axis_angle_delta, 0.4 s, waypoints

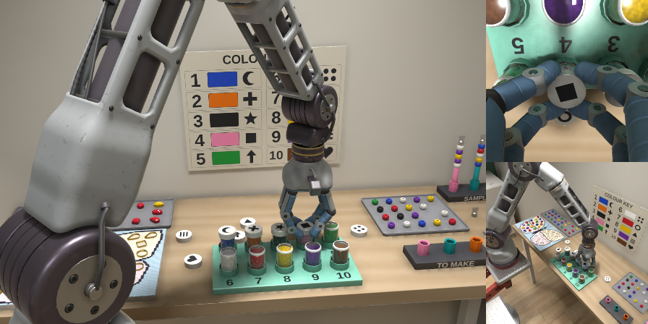R 617 -360 58, -1 1 -100, 3 100 1, 11, tips 21 -12 145, 18 14 145, -18 8 143, -18 -9 144. Camera -156 -170 537, 92 -8 -39, -10 -99 -3

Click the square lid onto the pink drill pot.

position: 0.0 0.0 0.3; rotation: 0.99 0.04 -0.12 0.1; gripper: 1.3; thumb: 0.0 -0.1 0.0; index: 0.0 0.0 -0.1; middle: 0.0 0.2 0.0; ring: 0.0 -0.2 0.0
